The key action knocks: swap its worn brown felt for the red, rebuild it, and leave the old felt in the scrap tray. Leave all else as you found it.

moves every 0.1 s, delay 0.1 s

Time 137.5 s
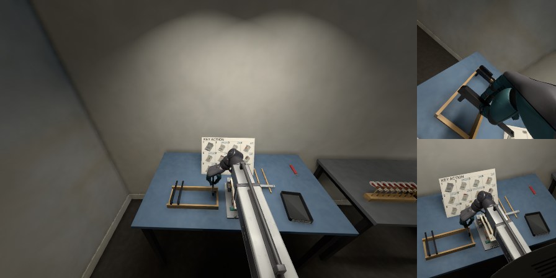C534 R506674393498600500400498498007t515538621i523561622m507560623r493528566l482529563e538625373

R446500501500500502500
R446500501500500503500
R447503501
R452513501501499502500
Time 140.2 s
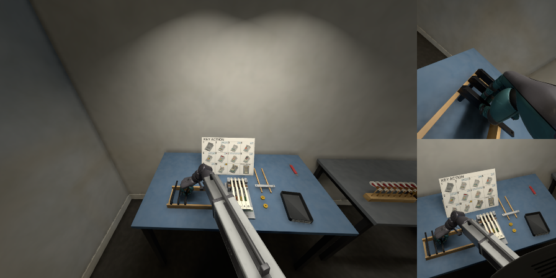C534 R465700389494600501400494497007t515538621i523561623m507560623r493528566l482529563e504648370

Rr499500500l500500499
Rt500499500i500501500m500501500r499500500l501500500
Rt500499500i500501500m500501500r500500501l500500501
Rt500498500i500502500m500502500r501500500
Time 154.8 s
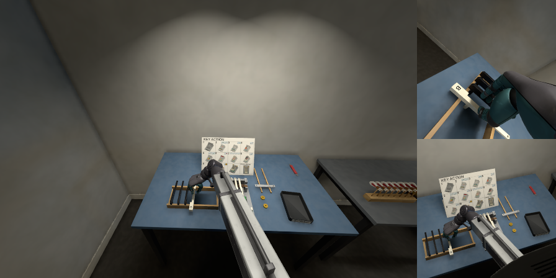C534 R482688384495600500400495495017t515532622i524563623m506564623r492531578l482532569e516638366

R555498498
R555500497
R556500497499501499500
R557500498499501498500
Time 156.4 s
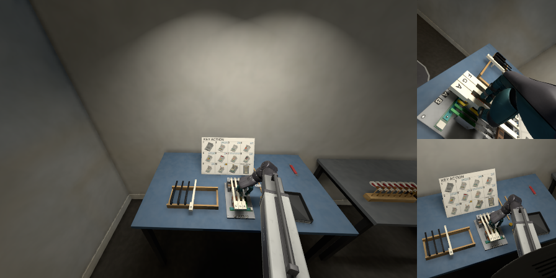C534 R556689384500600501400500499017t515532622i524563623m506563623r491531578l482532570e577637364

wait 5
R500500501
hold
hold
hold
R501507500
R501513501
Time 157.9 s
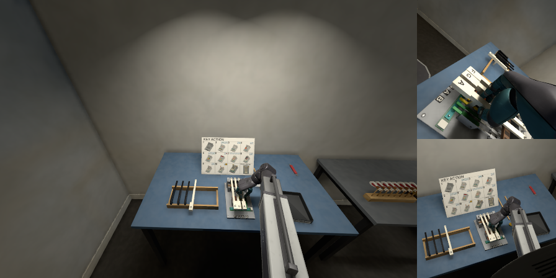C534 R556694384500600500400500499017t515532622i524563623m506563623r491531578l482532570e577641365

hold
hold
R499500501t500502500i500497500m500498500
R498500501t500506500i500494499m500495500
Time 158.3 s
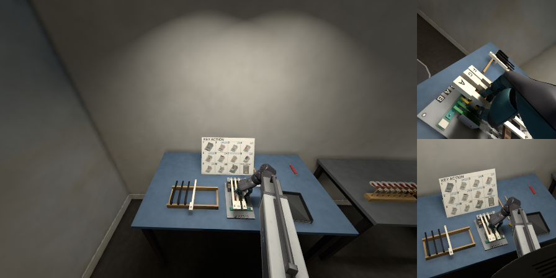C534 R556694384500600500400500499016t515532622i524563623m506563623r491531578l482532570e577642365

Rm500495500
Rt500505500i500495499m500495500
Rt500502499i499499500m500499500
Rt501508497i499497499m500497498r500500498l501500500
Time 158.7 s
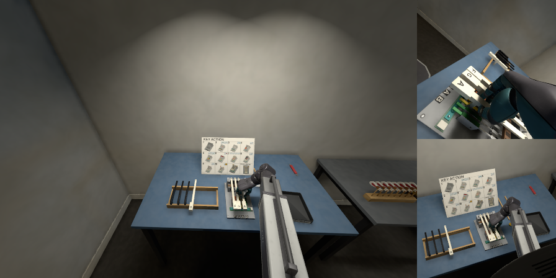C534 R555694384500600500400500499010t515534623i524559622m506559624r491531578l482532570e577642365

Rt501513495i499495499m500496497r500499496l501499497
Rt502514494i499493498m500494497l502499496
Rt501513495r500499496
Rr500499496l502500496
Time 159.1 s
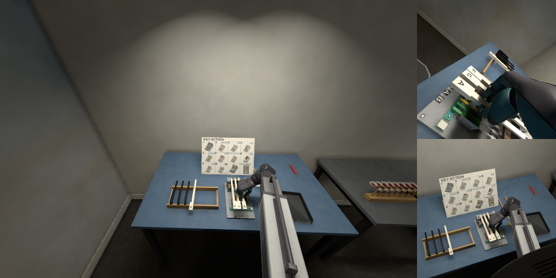C534 R555694384500600500400500499008t515536622i524559622m507559623r492531575l483531567e577642365

Rr500499496l502499499
hold
Rl501499500
Rl501500501
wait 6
R500494501
R500488501
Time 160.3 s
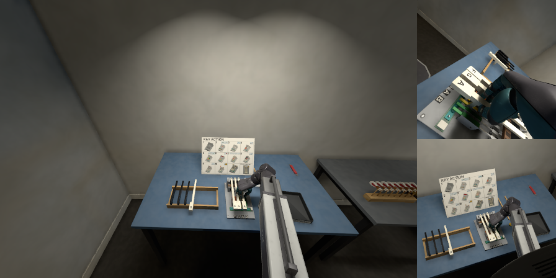C534 R555694384500600500400500500008t515536622i524559622m507559623r492530573l484530564e577642365

R500484501
R501483501
R501485501
R501489501
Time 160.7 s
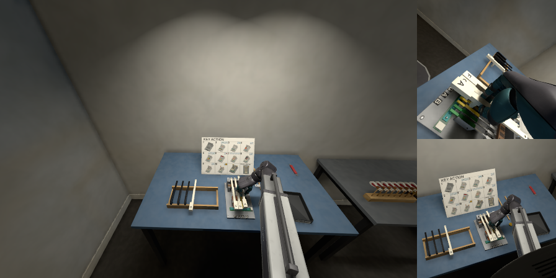C534 R555688385500600500400500500008t515536622i524559622m507559623r492530573l484530564e577637365

R500494500
hold
hold
hold
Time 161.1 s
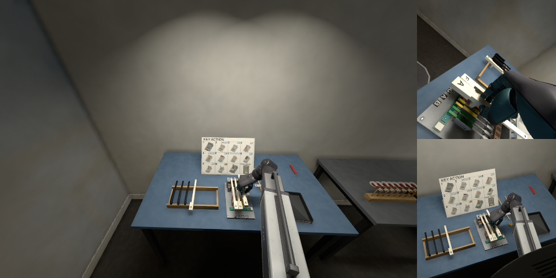C534 R555685384500600500400500499008t515536622i524559622m507559623r492530573l484530564e577634365

hold
R500491501
R496483501
R481484502
R464491503
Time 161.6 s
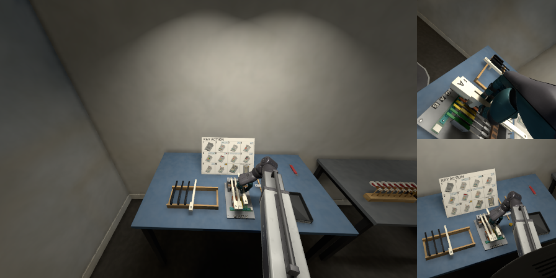C534 R554681384500600500400500500008t515536622i524559622m507559623r492530573l484530564e576631365

R451496504500501500500
R446499504
R444500504
R445501504500501501500
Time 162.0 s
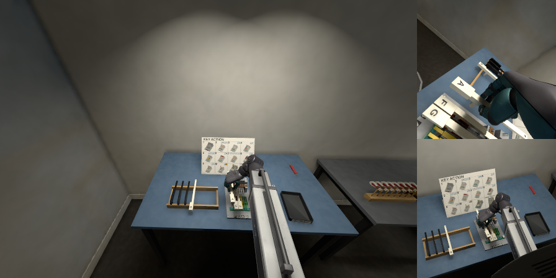C534 R533679386501600500400501500008t515536622i524559622m507559623r492530573l484530564e561629365

R445501503
R445501503501501501500
R445500504
R445502504500501501500
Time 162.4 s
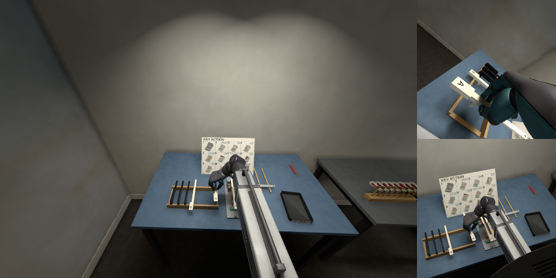C534 R510679387501600500400501501008t515536622i524559622m507559623r492530573l484530564e542629366

R448508504
R454517503500501501500
R472528502
R490534501
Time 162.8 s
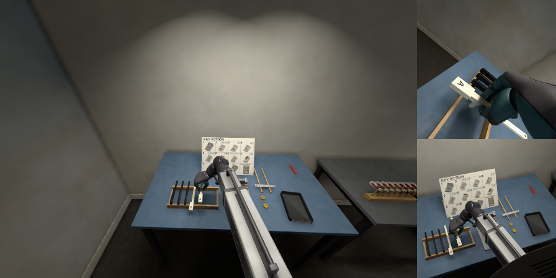C534 R488684384500600500400500502008t515536622i524559622m507559623r492530573l484530564e523632363

R500529501
R502518501
R502508500
hold
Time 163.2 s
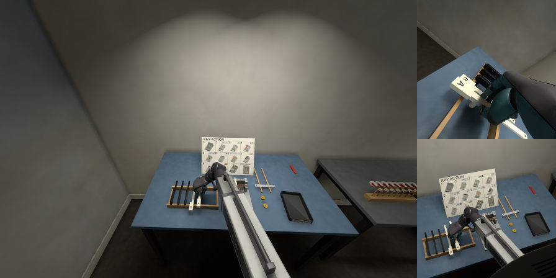C534 R487694384500600500400500502008t515536622i524559622m507559623r492530573l484530564e520641364

R501500501
hold
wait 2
R501506500500501500500
R501512500
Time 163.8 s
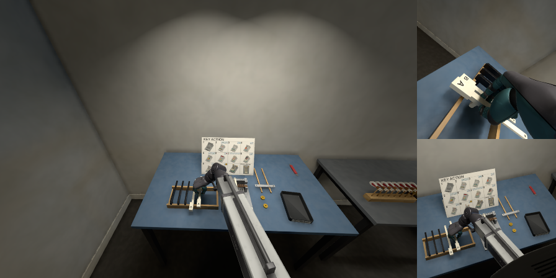C534 R487695384500600500400500502008t515536622i524559622m507559623r492530573l484530564e520642363

R501517500
R501518501
R501515501
R501510500
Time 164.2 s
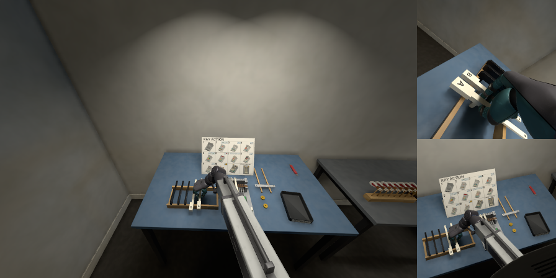C534 R487701384500600500400500503008t515536622i524559622m507559623r492530573l484530564e520647363

R501505500
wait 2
Rt501506498i499497499m500497499r500500499l500500501
R501501501t500499500i500499500m500499500r500500499l499500500
Ri500501500m500501500r499500500l501500500
Rr499500500l501500500
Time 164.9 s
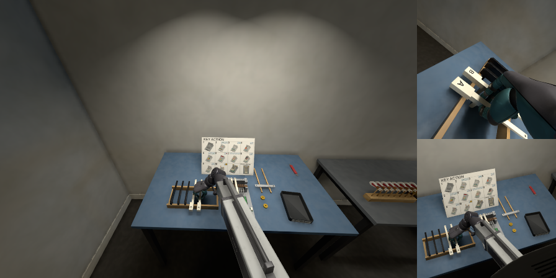C534 R487704384500600500400500503010t515535622i524560622m507560623r492530572l483530564e520649363

Rt500499500i500501500m500501500r501500500l501500500
Ri500501500m500502500r501500500
Rt500498500i500502500m500503500
hold
Rt500498500i500502500m500502500r499500501l500501502
R501498500i500502500r499501503l499501504
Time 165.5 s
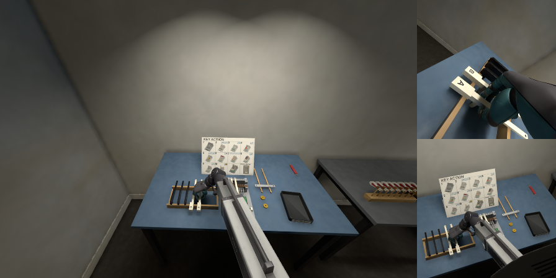C534 R487704384500600500400500503015t515533622i524562623m507563623r492530573l484530564e520650363

R501492500
R501483501r500501503l499501504
R501471501r500501502l500502504
R503464500l500502503
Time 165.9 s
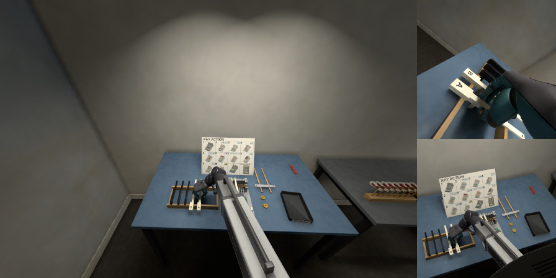C534 R487700384500600500400500503017t515532622i524564623m507564623r492531576l482531567e520647363

R518469499l500501502
R535480499
R546490498
R551497498500499500500
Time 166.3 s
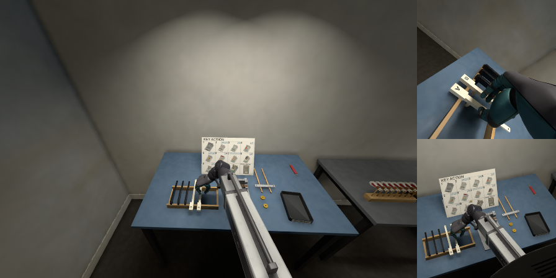C534 R494688384500600500400500503017t515532622i524564623m507564623r492532578l482532570e526636362

R552500498
R553501498
R553500497499499499500
R553500497499498499500
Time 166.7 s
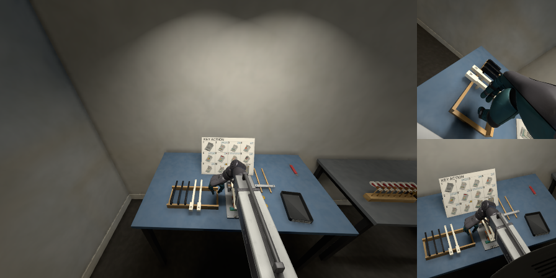C534 R516687387499600501400499503017t515532622i524564623m507564623r492532578l482532570e545636365

R553501498
R551501498500499499500
R545501498
R537501498
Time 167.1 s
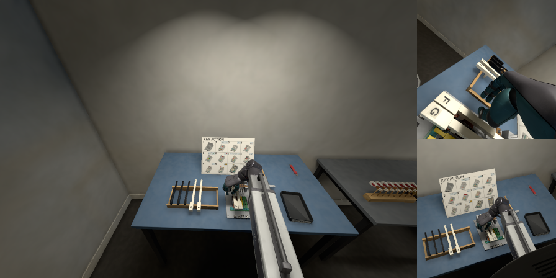C534 R538687385499600501400499501017t515532622i524564623m507564623r492532578l482532570e563636364

R525503499
R514505500
R506504501499499500500
hold
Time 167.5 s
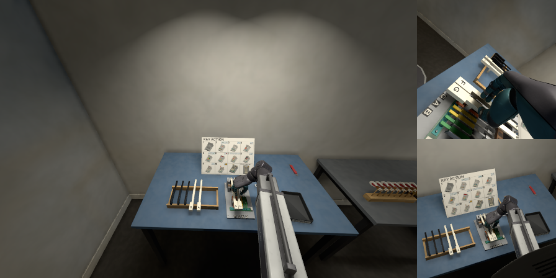C534 R549688385500600500400500501017t515532622i524564623m507564623r492532578l482532570e571637364

hold
R500500500
hold
hold
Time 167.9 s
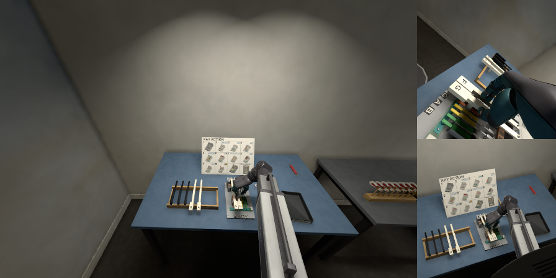C534 R549689384500600500400500500017t515532622i524564623m507564623r492532578l482532570e572637364

hold
R500507501501500500500
R500513501
R500514501
R501511501
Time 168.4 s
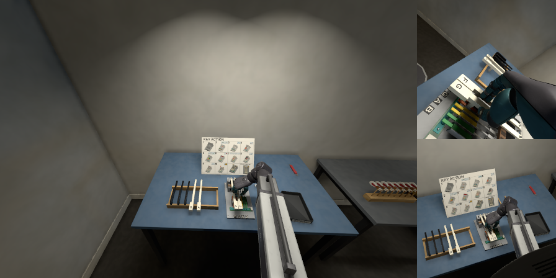C534 R549691385500600501400500500017t515532622i524564623m507564623r492532578l482532570e572639364

R501507500
hold
Rm499500500
R500500501
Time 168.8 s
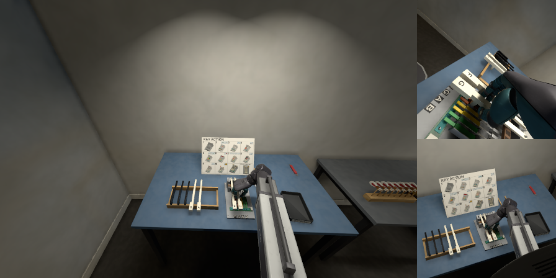C534 R549694385500600501400500500017t515532622i524564623m507564623r492532578l482532570e572642364

Rt500502500i500501500m500498500
R499500501t500505500i500497500m500495500
R498500501i500497500
Rt500505500m500495500
Rt500499500i500497500m500500499
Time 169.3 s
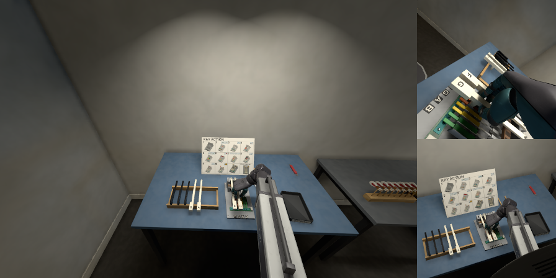C534 R549694385500600501400500500012t515535622i524562623m506560623r492532578l482532570e571642364

Ri500497499m500500499
Ri500497499
Ri499500500
Rt501507498m500499499
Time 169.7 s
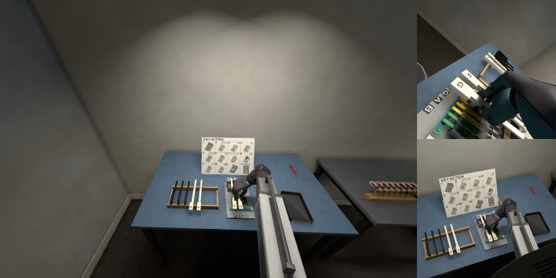C534 R549694385500600501400500500012t514533622i524559622m506560623r492532578l482532570e571642364

Rt502511497i499499500m500496499r500499496l501500498
Rt502513495i499496499m500494498l501499496
Rt501511496i499494499l502499499
Rt501510496r500499498l502499499
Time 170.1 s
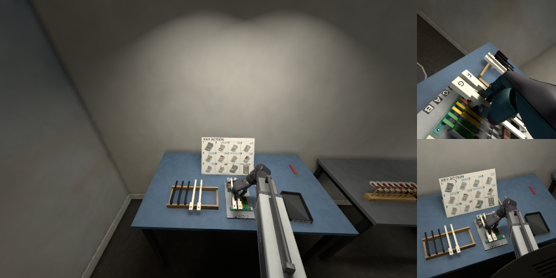C534 R549694385500600501400500500009t515537622i523561623m507560623r492531576l482532568e571642364

Rl502499499
Rm499494497l502499499
hold
hold
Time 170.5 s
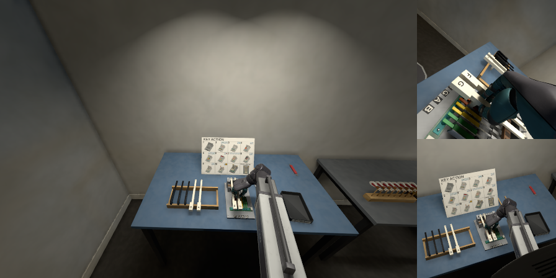C534 R549694385500600501400500500008t515536622i523560622m507559622r492530575l484530566e571642364

hold
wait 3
R501494501
R501488501
R500484501
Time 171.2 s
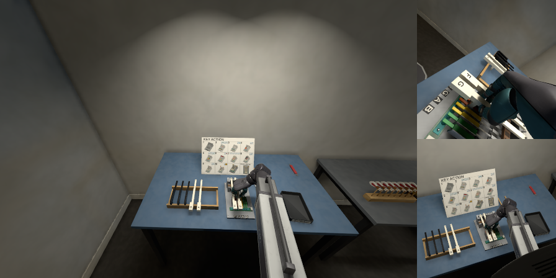C534 R549694385500600501400500500008t515536622i523560622m506559622r492530575l484530566e571641364

R500483501
R500485501
R501489500
hold
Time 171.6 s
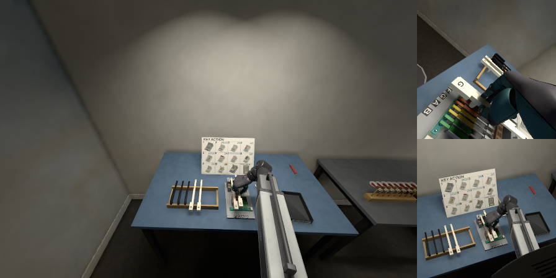C534 R549687385500600501400500500008t515536622i523560622m506559622r492530575l484530566e571635364

R501498501
hold
hold
hold
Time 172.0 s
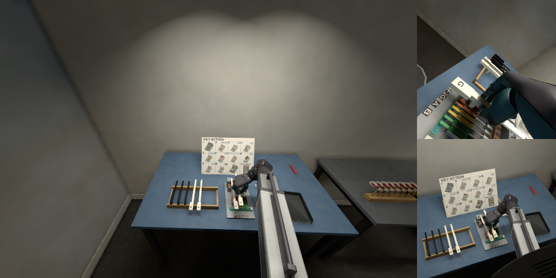C534 R549685385500600501400500500008t515536622i523560622m506559622r492530575l484530566e571634364

R500492501
R497484501
R484484501
R469490502499499500500
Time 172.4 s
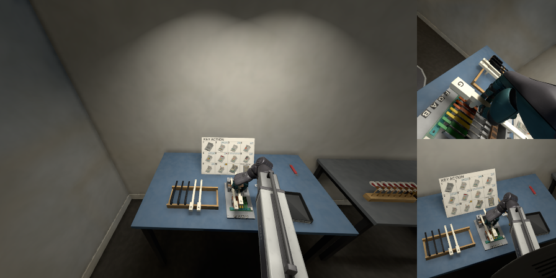C534 R547681385500600501400500500008t515536622i523560622m506559622r492530575l484530566e571631364

R457495504
R451498505
R449500504499500501500
R448501504
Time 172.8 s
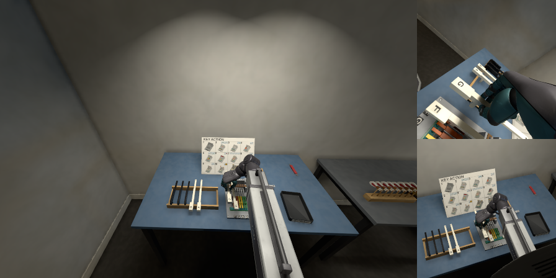C534 R529679386500600500400500499008t515536622i523560622m506559622r492530575l484530566e557629366

R448501504
R449502504499500502500
R454511504
R463521504
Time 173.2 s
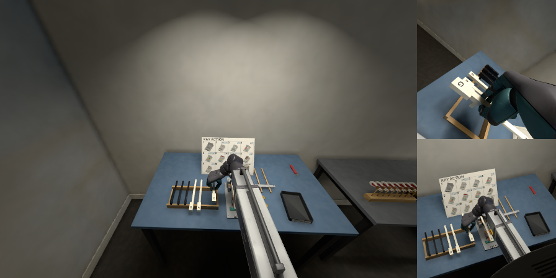C534 R507680388499600498400499499008t515536622i523560622m506559622r492530575l484530566e540629368

R479529502
R492532501
R500525501
R501515500
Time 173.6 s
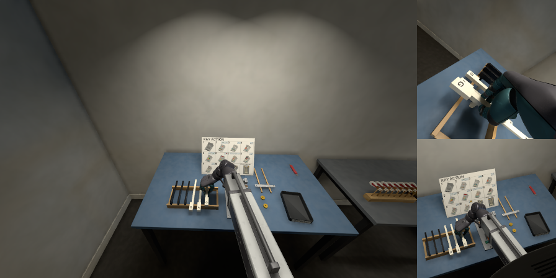C534 R498692384499600498400499498008t515536622i523560622m506559622r492530575l484530566e530638365

R502507500
hold
R501500501
hold
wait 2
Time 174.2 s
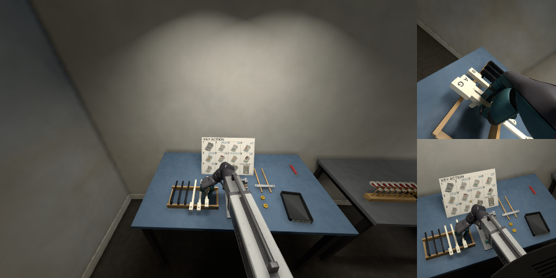C534 R499695388498600498400498499008t515536622i523560622m506559622r492530575l484530566e531642369

R501506500
R501513500
R501518501
R501519501
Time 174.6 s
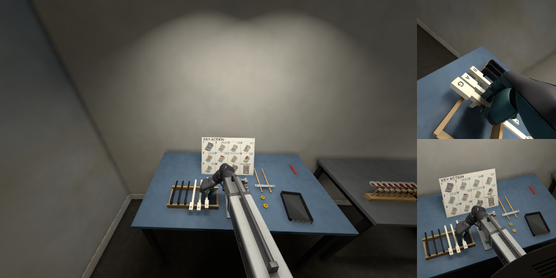C534 R499698388498600498400498499008t515536622i523560622m506559622r492530575l484530566e531644369

R501515501
R501510500
hold
hold
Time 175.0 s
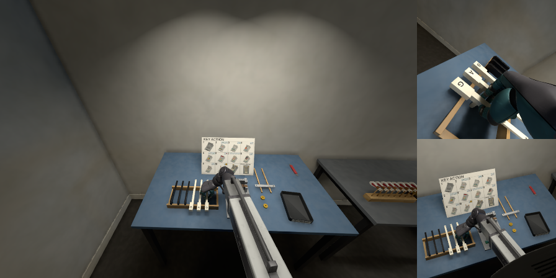C534 R499704388498600498400498499008t515536622i523560622m506559622r492530575l484530566e531650369

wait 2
R501501501t501508497i499497499m500496498l500500501
Rt500503499i500499500m500499499
Rt500499500i500501500m500501500r501500500l501500500
Rr501500500l501500500
Rt500499500i500501500m500501500r499500500
Rt500499500i500501500m500501500r499500500
Rt500498500i500503500m500503500
Rt500498500i500502500m500502500
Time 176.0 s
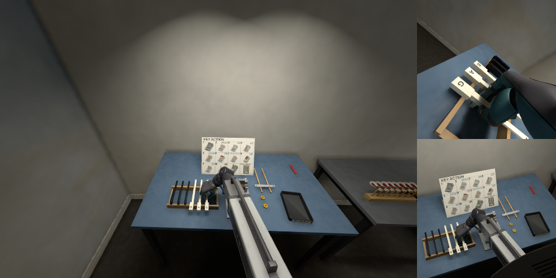C534 R499704388499600498400499499012t515534622i523562623m506561622r492530576l484529566e531650369

R501499500m500501500l500501501
R501491500r500501501l499502503
R501481500
R501469501t500499500m500501500r500501501l499502503
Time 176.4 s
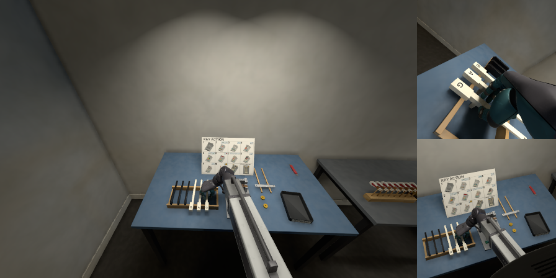C534 R499702388499600498400499499016t515532622i523563623m506563622r492531577l483530567e532649369

R504462500m500501501r500500501l499502503
R521469499l500501502
R540482498l500501502
R552493497500501500500
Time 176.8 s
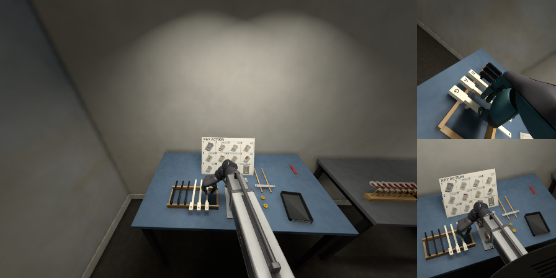C534 R504688383499600499400499499017t515532622i523563623m506564623r492531578l482532570e533637364

R555498496500501499500
R556501496500500499500
R554501497
R549501497500500499500
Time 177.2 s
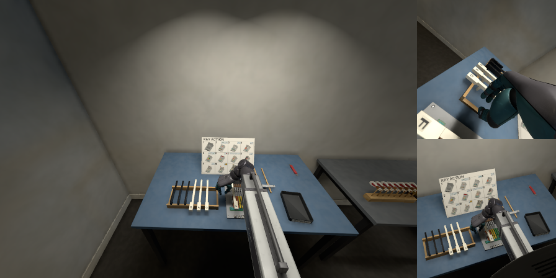C534 R527687386499600499400499500017t515532622i523563623m506564623r492531578l482532570e552636366

R541501497
R528503498500500498500
R516505500
R507504500500500499500
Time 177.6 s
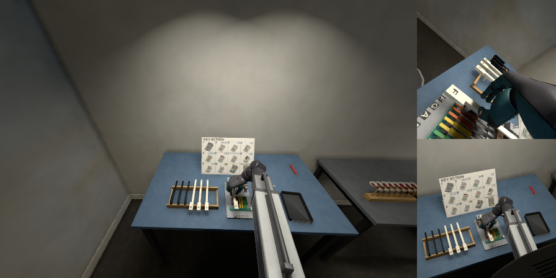C534 R542688385500600500400500500017t515532622i523563623m506564623r492531578l482532570e565636364

hold
hold
hold
hold
R500507502
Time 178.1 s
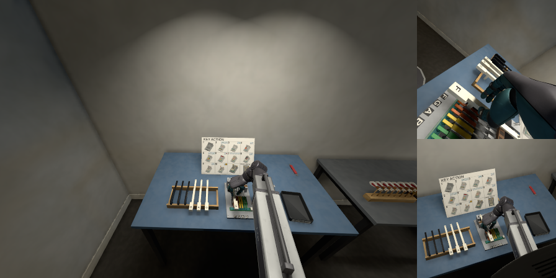C534 R543689385501600500400501500017t515532622i523563623m506564623r492531578l482532570e566637364

R500513502501499500500
R501514501
R501511500
hold
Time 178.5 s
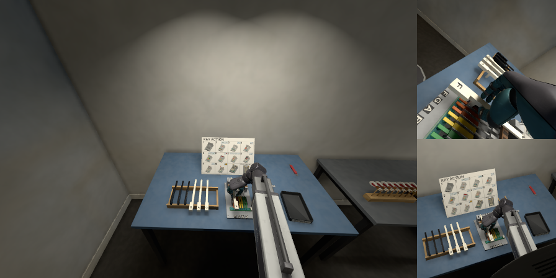C534 R543693385501600501400501499017t515532622i523563623m506564623r492531578l482532570e566640364

R500502501
hold
hold
R500500501t500501500m500498500
R499500501t500504500i500497500m500495500
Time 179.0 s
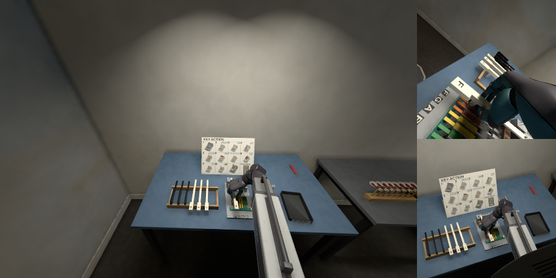C534 R543694385501600501400501499017t515532622i523563623m506564623r492531578l482532570e566641364

Rm500495500
Rt500504501i500497500m500495500
Rt500499500i500497499m500499499
Ri500496499m500500499
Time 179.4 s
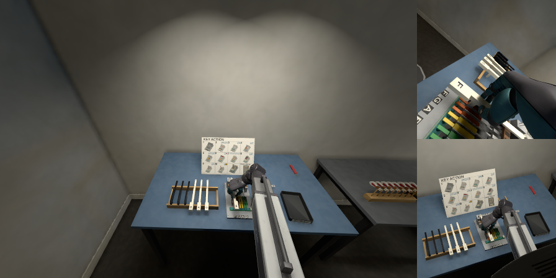C534 R542694385501600501400501499011t515534622i523561623m506560623r492531578l482532570e566641365

hold
Rt501504499i500504501m500498500
Rt501510497i500503500m500496499r500499498l500500499
Rt502513496i499499500m500494498r500499496l501499496
